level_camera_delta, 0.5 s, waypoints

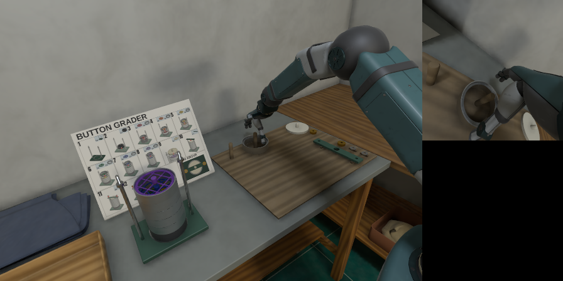R 128 510 862, 0 100 0, -29 0 96, 96, tips 15 -25 116, 22 119 116, 4 120 117. Base. Camera 586, -6 51 86, 99 11 0

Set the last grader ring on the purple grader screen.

R498530500500500500500t500502501i500495503m501495503 B500500500
